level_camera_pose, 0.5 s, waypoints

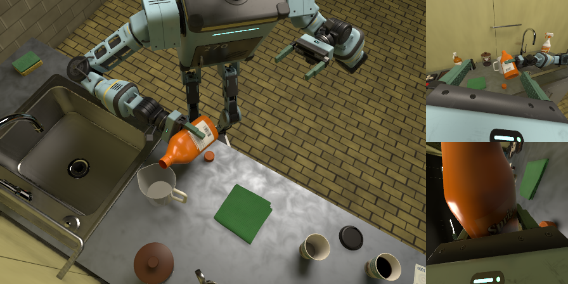R 27 969 453, 84 5 -54, -24 93 -28, 73. L 310 780 636, -74 9 -67, -62 29 73, 110. Camera 1138, 7 90 43, 100 -8 0
R507742363584505446476593472073 L578695409426509433438529573110

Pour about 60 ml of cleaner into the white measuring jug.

R507742363584504445479595475063
